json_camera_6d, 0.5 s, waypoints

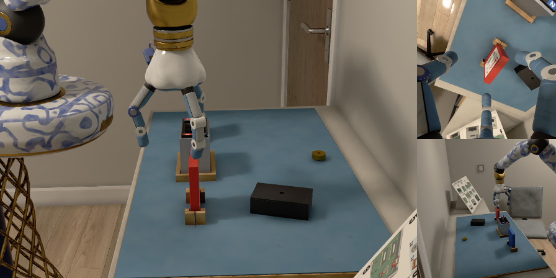R -48 -2 870, 3 92 39, 100 -3 0, 95, tips 0 -56 147, 48 28 147, -48 28 147. Camera 471, -2 -93 -38
{"arm": {"position": [-0.048, -0.002, 0.870], "rotation": [-0.012, -0.391, 0.920, 1.000, -0.028, 0.001], "gripper": 0.095, "thumb": [0.000, -0.056, 0.147], "index": [0.048, 0.028, 0.147], "middle": [-0.048, 0.028, 0.147]}}

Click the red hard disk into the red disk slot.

{"arm": {"position": [-0.047, 0.017, 0.874], "rotation": [-0.018, -0.387, 0.922, 0.999, -0.036, 0.004], "gripper": 0.096, "thumb": [0.000, -0.056, 0.146], "index": [0.048, 0.028, 0.147], "middle": [-0.048, 0.028, 0.147]}}
